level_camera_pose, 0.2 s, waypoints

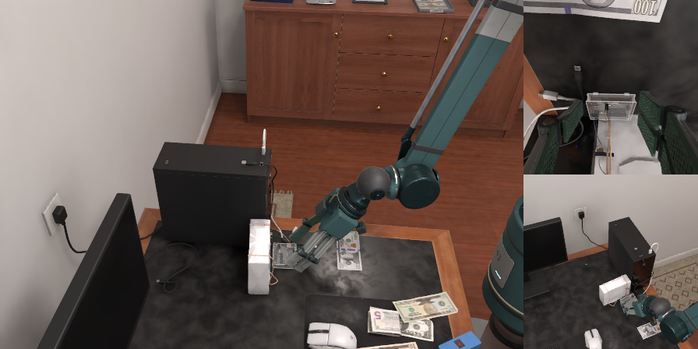R 97 1027 961, -59 81 3, -5 0 -100, 90. Camera 1065, 0 62 78, 100 0 0
R524757490441581503495500400090

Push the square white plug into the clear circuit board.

hold
